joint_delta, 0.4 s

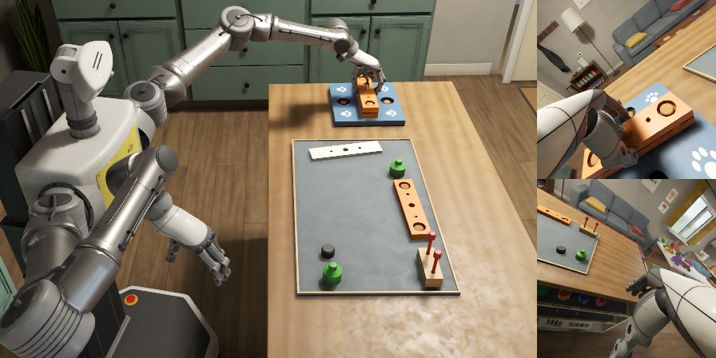R joints 94 82 -52 144 -90 99 -85, 379 -218 196, 0 0 -100, 98 -21 0, 104, tips 9 -10 133, 25 112 135, 7 113 135, -11 113 131. L joints 83 87 -102 60 117 -38 -4, 655 758 65, 2 0 -100, -98 -22 -1, 47, tips 13 -19 134, 26 -82 135, 7 -82 135, -11 -47 60. Torso joints 557. Base. Camera 699 -944 1052, -17 75 -63, 98 21 -2

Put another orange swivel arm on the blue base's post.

Rt500500500i500500500r500500500 L502502498507495503507486t501480496i499509498m500511497r500500500 B500500500
